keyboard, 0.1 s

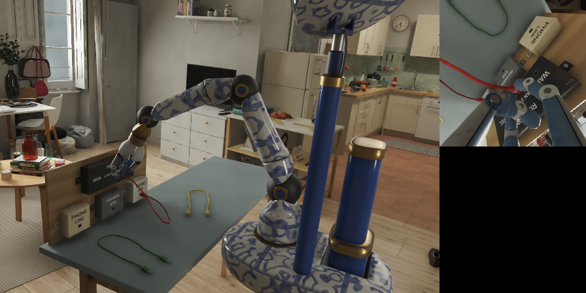R -318 486 1241, -41 90 15, -84 -43 33, 20, tips 0 28 102, 11 5 146, -13 3 147. Base. Camera 710, 2 27 96, 100 -8 0

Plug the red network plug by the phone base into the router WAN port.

> x15
